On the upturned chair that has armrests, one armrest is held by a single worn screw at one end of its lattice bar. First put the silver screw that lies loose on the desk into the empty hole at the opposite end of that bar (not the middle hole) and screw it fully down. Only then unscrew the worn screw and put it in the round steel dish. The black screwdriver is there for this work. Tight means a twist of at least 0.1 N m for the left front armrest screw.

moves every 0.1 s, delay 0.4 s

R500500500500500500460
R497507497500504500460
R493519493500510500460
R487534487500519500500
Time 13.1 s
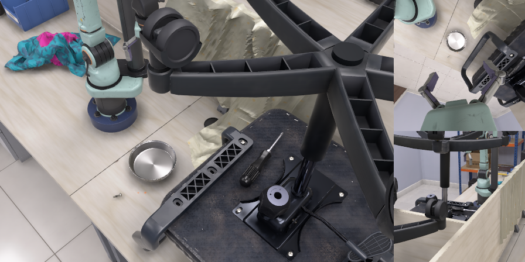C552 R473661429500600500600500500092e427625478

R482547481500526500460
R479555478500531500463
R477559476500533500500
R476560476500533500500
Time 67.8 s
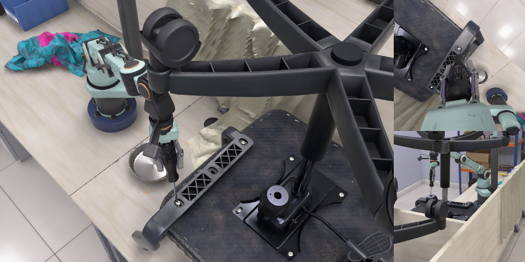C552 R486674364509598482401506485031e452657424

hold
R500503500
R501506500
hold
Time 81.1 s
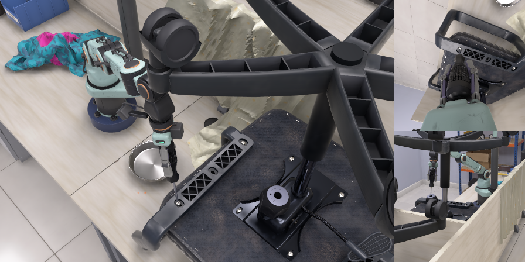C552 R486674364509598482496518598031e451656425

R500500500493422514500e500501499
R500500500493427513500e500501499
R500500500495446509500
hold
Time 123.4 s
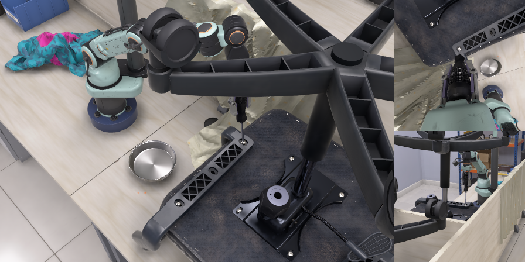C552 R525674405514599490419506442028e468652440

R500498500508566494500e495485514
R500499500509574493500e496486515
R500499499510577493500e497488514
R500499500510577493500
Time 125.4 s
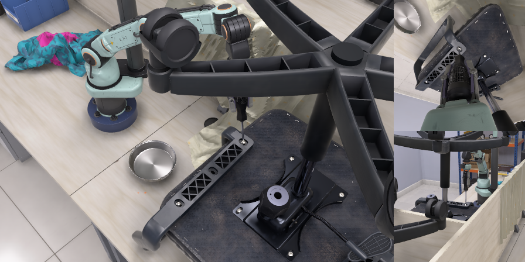C552 R525673405513599490599487508028e475652450

R500499500510578493500e499499500
R500499500510578493500e499499501
R500500500510578492500e499499500
R500500500510574493500e500500500
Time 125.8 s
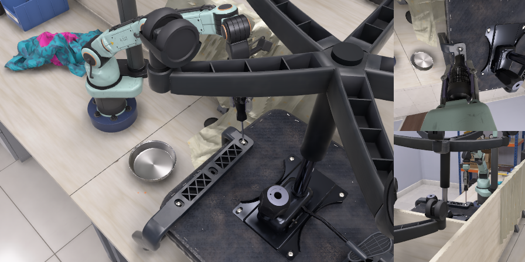C552 R525673405513599491568484429028e475652449

R500500500507554495500
R500500500504531497500
hold
hold
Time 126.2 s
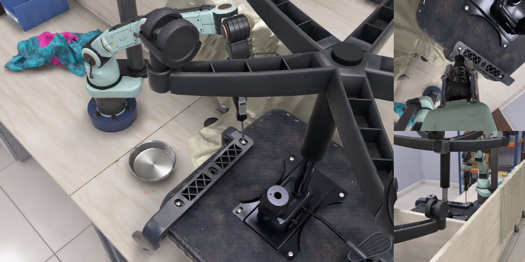C552 R525673405513599491490492401028e475652449

hold
hold
R500503500
R500506500499497501500
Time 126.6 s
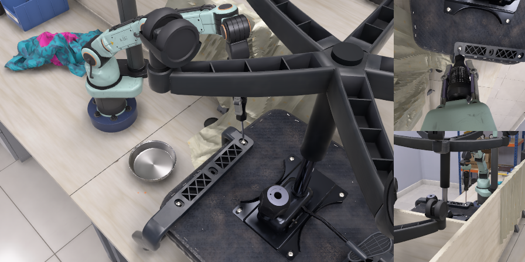C552 R525673405513599490464496407028e475652449

R500506500497477503500
R500503500494453505500
R500502500492435507500
R500502500491426507500
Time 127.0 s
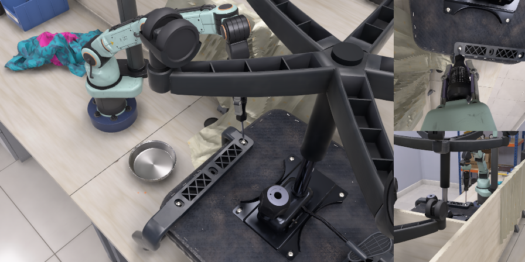C552 R525674405513599490464496407028e474652450

R500502500491423508500
R500502500491422508500
R500502501490421508500
R500502501490421508500
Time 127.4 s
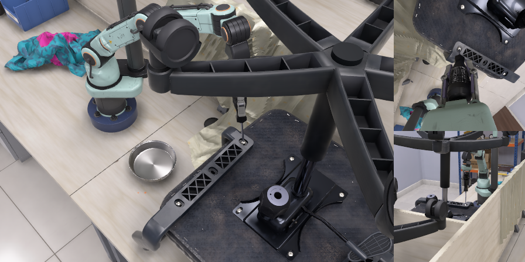C552 R525674405513599490522487403028e471648450

R500502501490421508500
R500502500490422508500
R500502500491422508500
R500502500491422508500
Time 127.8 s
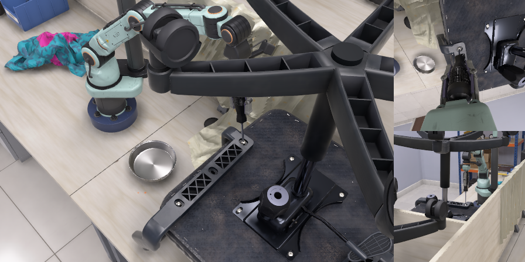C552 R525674405513599490583483446028e468646450

R500502500490421509500e503513484
R500502500490421508500e504516482
R499502500490421508500
R499501499491422508500
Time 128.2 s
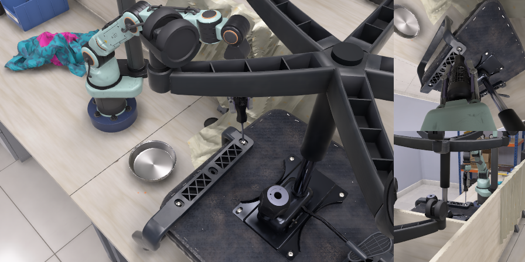C552 R526674405513599490591492540028e466646447

R499501499490422508500e505512490
R500501499491422508500e503507495
R500501500490421508500e501502499
R500501500490422508500e501501500
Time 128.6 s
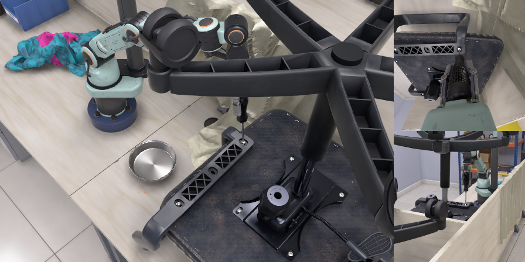C552 R526674405513599490538505592028e467649443

R500501500490421508500e500501500
R500501500490422508500e500501500
R500501500490421508500e500501500
R500501500490422508500e500501499
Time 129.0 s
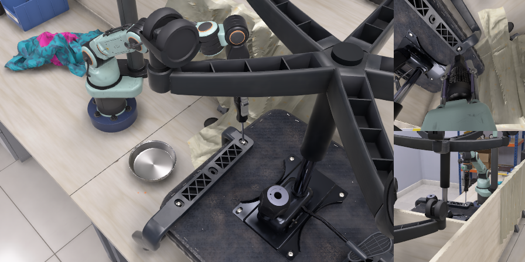C552 R526674405513599490454515588028e468652441

R500501500490421508500e500501499
R500501500490425508500e500501499
R500501500493445506500e500501499
Re500501499
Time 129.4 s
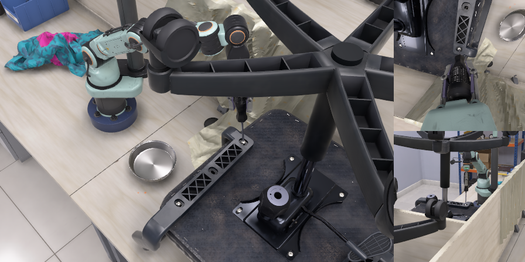C552 R526674405513599490401514509028e468652441

hold
hold
hold
hold
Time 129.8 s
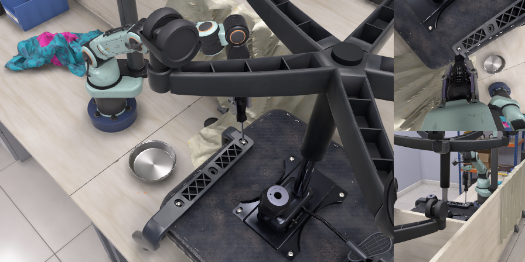C552 R526674405513599490417506445028e468653441

R500498500
R500495500501505500500
R500494500504525498500e498494506
R500496500507548495500e495486511
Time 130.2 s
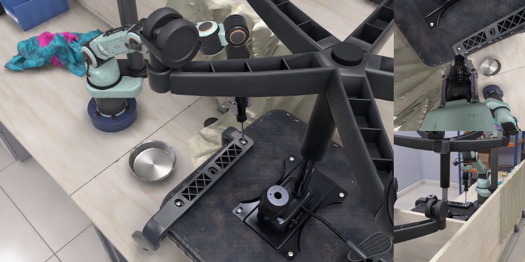C552 R526674405513599490418505442028e469653440

R500498500508566493500
R500499500509574493500
R499499500509576493500
R499499500510577493500
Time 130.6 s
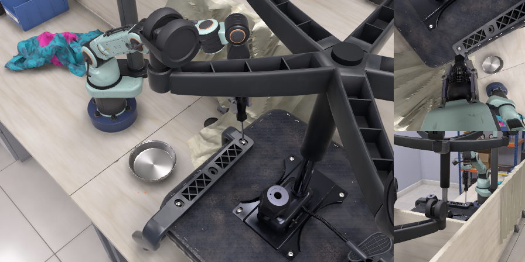C552 R526673405513599491411507454028e469653441

R500499500510577492500
R500500500510578493500
R500500500510578493500
R500500500510577493500
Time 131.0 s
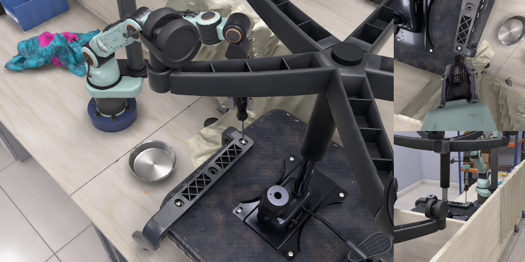C552 R526673405513599490411516543028e467647446

R500500500510577493500
R500500500510577493500
R500500500510577493500
R500500501510578492500
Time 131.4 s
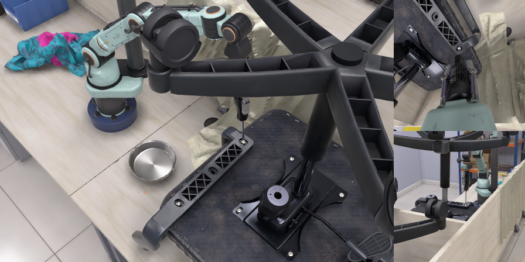C552 R526673405513599490477513596028e469647449

R501500501510578492500e511511500
R500499501510578492500e507507499
R500500500510577493500e503503499
R500499500510577493500e500500500
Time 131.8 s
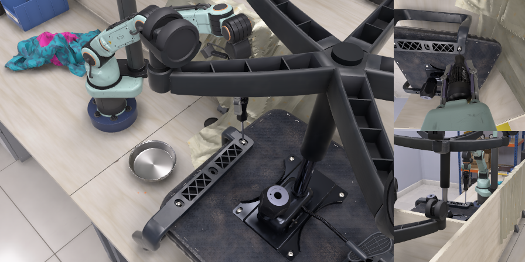C552 R525673405513599490559500581028e473650449

R500500500510577492500e500500500
R500499500510578492500e500500500
R500500500510578492500e501501500
R500500500510578492500e500501500
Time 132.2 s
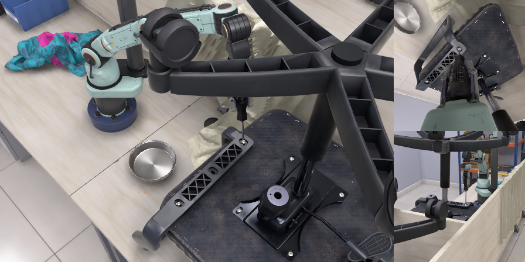C552 R526673405513599490598489518028e475652449

R500500500510578492500e500500500
R500499500510578493500e499499500
R500499500510578493500e499499500
R500499500510574493500e500500499
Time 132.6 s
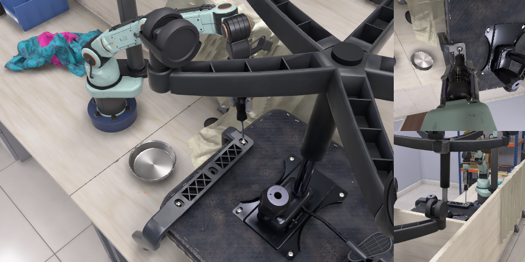C552 R525673405513599490575484436028e475652449

R500500500507554494500e501501499
R500500500504531497500e501501500
hold
hold
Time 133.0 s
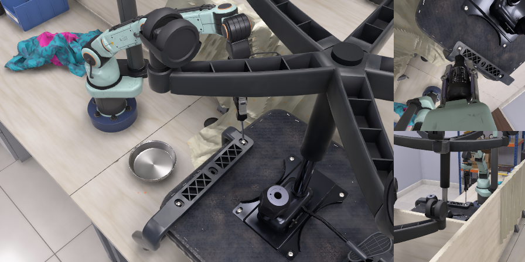C552 R526673405513599490489492401028e475652449

hold
hold
hold
R500503499
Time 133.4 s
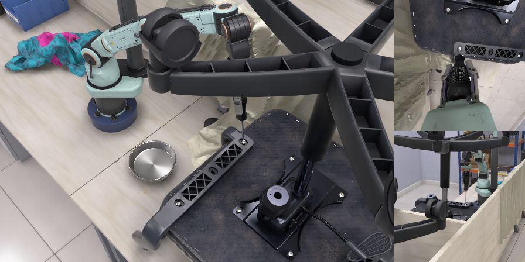C552 R526673405513599490463496407028e475652449

R500507499500496500500
R500507499497476502500
R500504500494453504500
R500502501492434506500
R500502501490426507500
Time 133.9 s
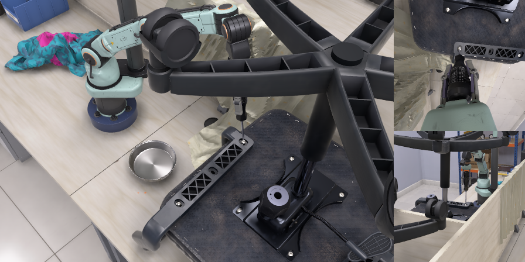C552 R526674405513599490463496407028e475652449

R500502500490422508500
R500502500490421508500
R500502500490421508500
R500502500490421508500
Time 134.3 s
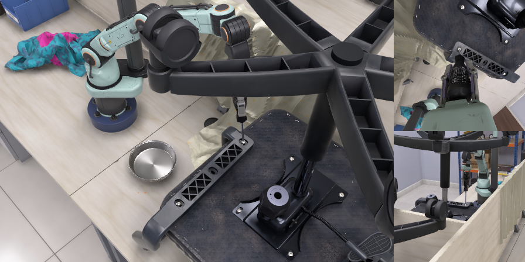C552 R525674405514599490522487403028e471648450

R500502500490421508500
R500502500490421508500
R500502500490421508500
R500502500490421508500
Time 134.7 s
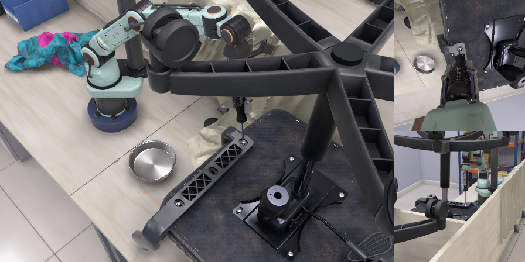C552 R525674405514599490588483456028e467645449

R500502500490422508500
R500502500490422508500e504515483
R500502500490421508500e506518483
R500502499490421508500e506516486
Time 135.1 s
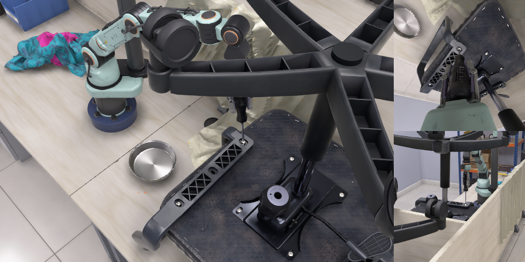C552 R526674405514599490591492541028e466646446

R500502499490421508500e504511491
R500502499490421508500e502505495
R500502500490421508500e501502498
R500502500490421508500e500501499
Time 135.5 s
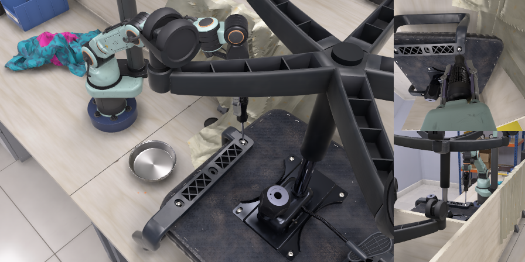C552 R526674405513599490538504592028e467650443

R500502500490421508500e500501499
R500502500490421508500e500501499
R500502500490421508500e500501499
R500502500490421508500e500501499
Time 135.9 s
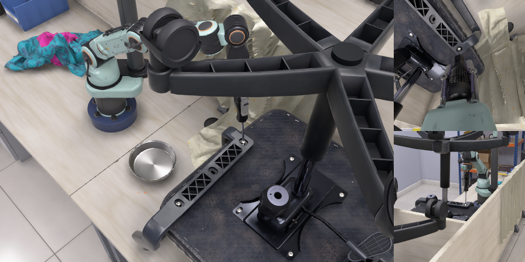C552 R525674405513599490445516582028e468652441

R500502500490421508500e500501499
R500502500490425508500e500501499
R500502500493445506500e500501499
hold
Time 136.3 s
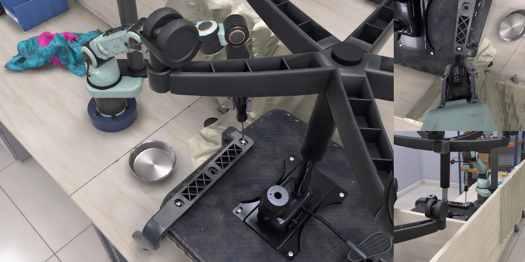C552 R525674405514599490403515520028e468652441

hold
hold
hold
hold
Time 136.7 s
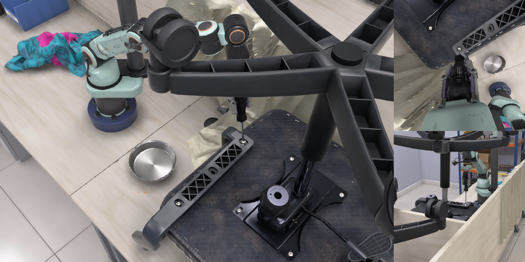C552 R526674405514599490416506445028e468652441

R500498499
R500495499501504500500e501500501
R500495500504525498500e498493506
R500496500507548495500
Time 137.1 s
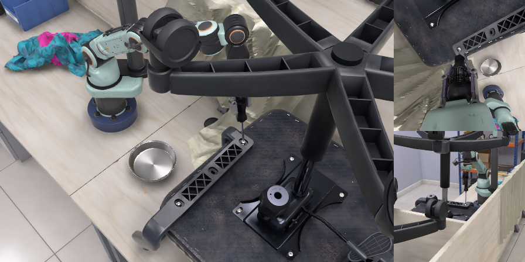C552 R526674405514599490418505442028e468652441

R500498500509566493500
R500499500509574493500
R500499500510576493500
R500500500510577493500
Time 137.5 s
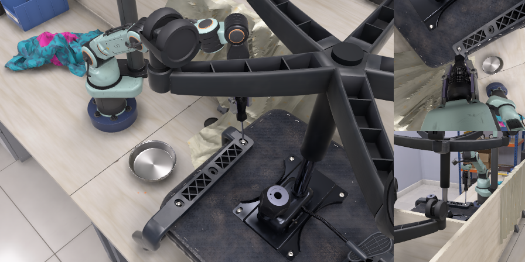C552 R526673405513599491408509461028e468651442

R500499500510577493500
R500500500510577493500
R499499500510577493500
R500500500510577493500
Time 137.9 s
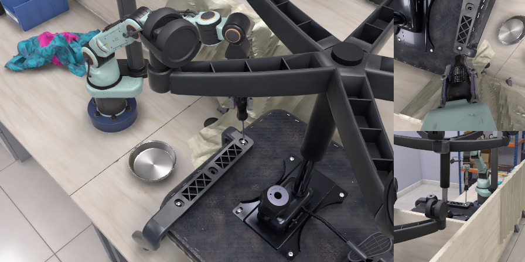C552 R526673405514599491411516543028e467647446

R500500500510578493500
R500500501511578493500
R500500501511578492500
R500500501510577492500
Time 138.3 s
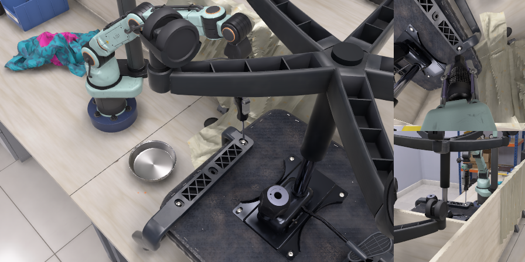C552 R526673405513599490466514593028e468647448

R501500501510577492500e510510499
R500500500510577493500e506507499
R500500500511577493500e503504499
R500500500511577493500e501502499
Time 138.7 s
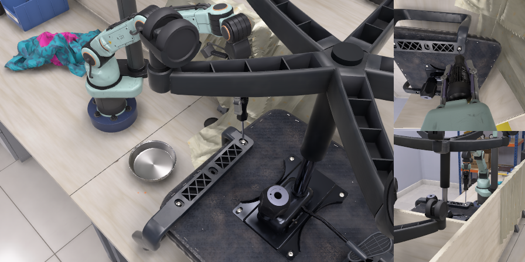C552 R526673405513599490559500581028e473650449

R500499500510578492500e500500500
R500499500510578492500e500499500
R500499500510578492500e500499501
R500500500511578492500e500500500
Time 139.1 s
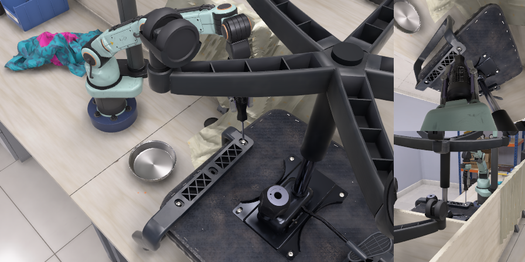C552 R526673405513599491599488508028e474652449

R500500500511578493500e500501500
R500500500511578493500e500501499
R500499500510578493500e501501500
R500499500510574493500e500499500
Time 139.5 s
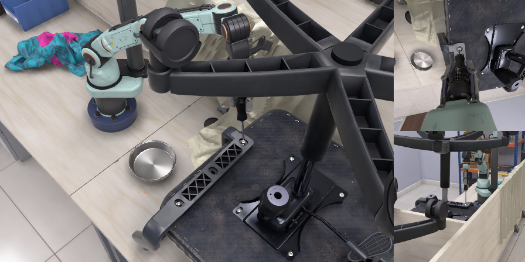C552 R526673405514599490568484429028e474652449

R500500500507554495500e499499501
R500500500504531497500e499498500
hold
hold
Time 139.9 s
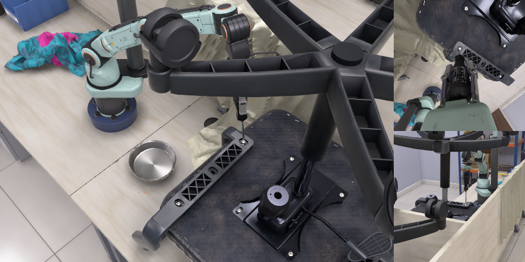C552 R526673405514599490489492401028e475652449

hold
hold
hold
R500503500
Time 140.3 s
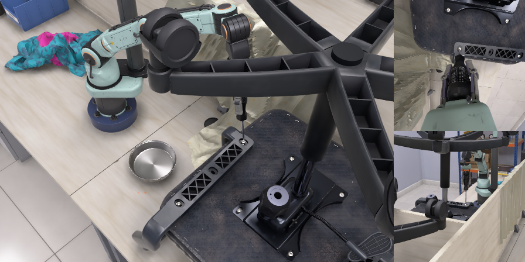C552 R526673405514599490463496407028e474652449

R500507500499496501500
R500507500497476503500
R500504500494452505500
R500503500492434507500
R500502500491426508500
R500502500490423508500
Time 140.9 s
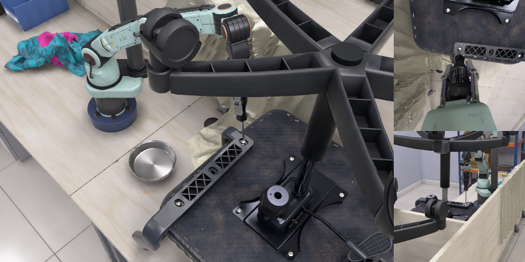C552 R526674405513599490465495407028e474651450

R500502500490421508500
R500502500490421508500
R500502500490421508500
R500502500490421508500
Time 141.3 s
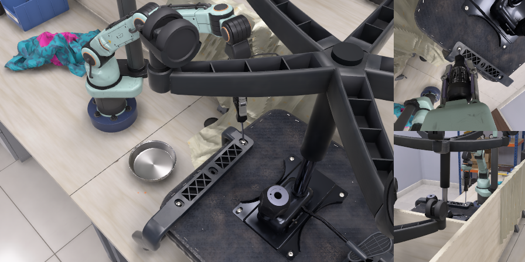C552 R526674405513599490522487403028e471648450

R500502500490421508500
R500502499490421508500
R500502499490421508500
R500502499490421508500e503513483
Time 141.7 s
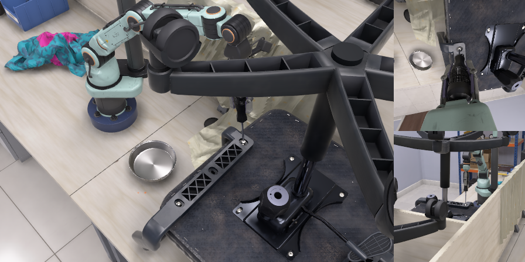C552 R526674405513599490588483456028e467646449

R499502499490421508500e504516483
R499502499490421508500e506517484
R499501499490421508500e504512489
R500502499490421508500e503507494
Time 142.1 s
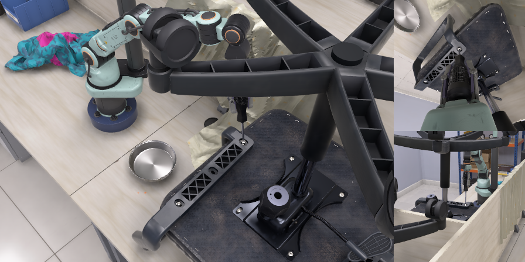C552 R526674405513599490586493550028e467648445

R500502499490421508500e501504497
R500501500489421508500e501502499
R500501500489421508500e501501499
R500501500490422508500e500501499
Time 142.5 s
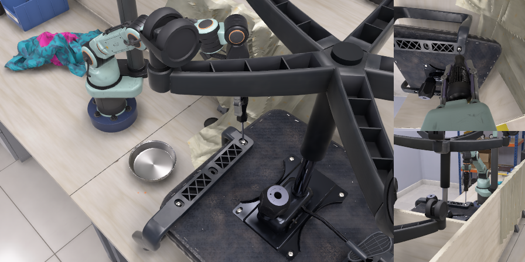C552 R526674405513599490528506596028e468651441

R500501499490422508500e500501499
R500501499490422508500e500501499
R500501499490421508500e500501499
R500501500490421508500e500501500
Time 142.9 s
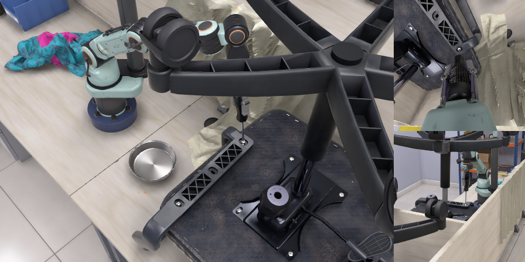C552 R525674405513599490436516575028e468652441

R500501500490426508500e500501499
R500502500493446506500e500501499
R500502500496469503500
hold
